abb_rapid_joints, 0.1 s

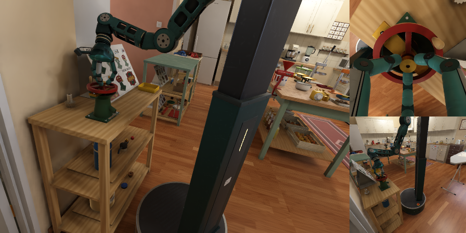R joints -35 24 78 41 -109 86, 384 296 169, 0 1 -100, 77 -64 0, 26, tips 0 -21 151, 19 11 152, -18 11 152. Torso joints 829. Base. Camera -400 632 438, 62 -66 -43, -67 -73 15
MoveAbsJ [-34.9,24.5,78.0,41.2,-109.2,86.2], vmax, fine, tool0;
g_MoveTo 25.8;
Set_thumb [0.0,-20.8,151.2];
Set_index [18.6,10.7,151.9];
Set_middle [-18.4,10.6,151.6];
Set_torso [829.0];
Set_base [0.0,0.0,0.0];

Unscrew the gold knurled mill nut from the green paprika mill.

MoveAbsJ [-34.6,20.0,85.3,40.4,-98.4,103.3], vmax, fine, tool0;
g_MoveTo 29.8;
Set_thumb [0.0,-23.8,151.2];
Set_index [20.6,11.7,152.0];
Set_middle [-20.4,11.6,151.6];
Set_base [0.1,0.0,0.0];
